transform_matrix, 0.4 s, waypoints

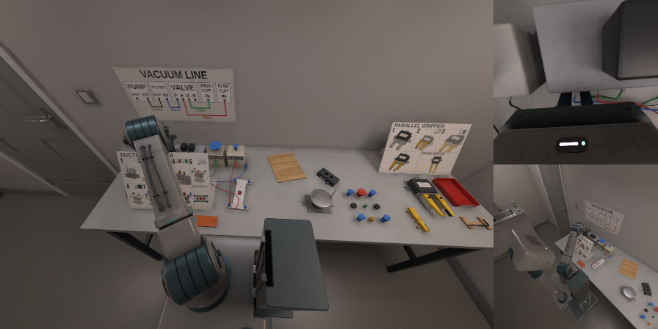R 382 -576 47, 0 -18 -98, -100 -1 0, 14. Base. Head -87 48. Camera -72 71 790, 3 -66 -75, -100 -5 0
matrix: 0.008 -1.000 0.003 0.382 -0.984 -0.008 -0.176 -0.576 0.176 -0.002 -0.984 0.047; gripper: 0.014
base: 0.000 0.000 0.000
head: -1.519 0.845

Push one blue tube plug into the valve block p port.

matrix: 0.005 -1.000 -0.003 0.382 -0.985 -0.005 -0.173 -0.574 0.173 0.004 -0.985 0.047; gripper: 0.029
base: 0.000 0.000 0.001
head: -1.518 0.844
